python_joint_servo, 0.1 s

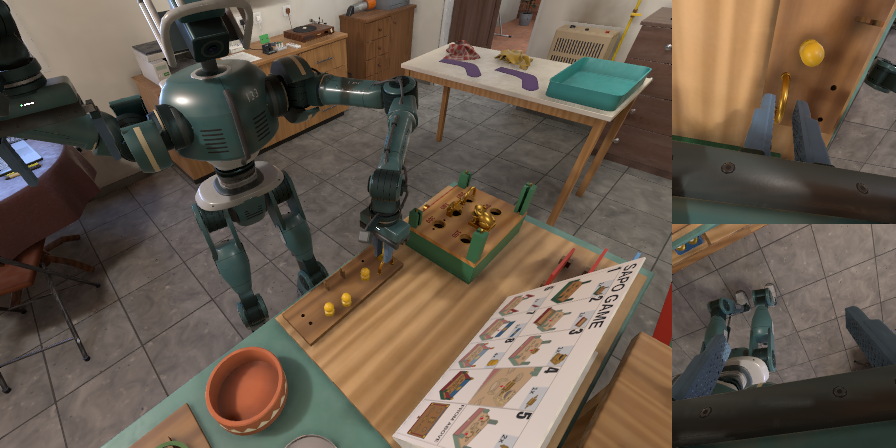R joints 162 57 -122 99 -49 115 -139, 328 -318 444, 0 0 -100, 0 -100 0, 110. L joints 95 32 -105 82 96 -78 -30, 529 164 92, 0 0 -100, -98 -18 0, 18. Torso joints 427. Base. Camera 954 -198 712, -64 36 -68, 54 84 -7
right.servo_j([2.829, 0.994, -2.129, 1.729, -0.857, 2.010, -2.433])
right.gripper.move(0.110)
left.servo_j([1.654, 0.550, -1.835, 1.434, 1.675, -1.366, -0.529])
left.gripper.move(0.018)
torso.move(0.427)
base.move(0.000, 0.000, 0.000)

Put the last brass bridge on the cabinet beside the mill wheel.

left.servo_j([1.600, 0.537, -1.845, 1.415, 1.638, -1.320, -0.527])
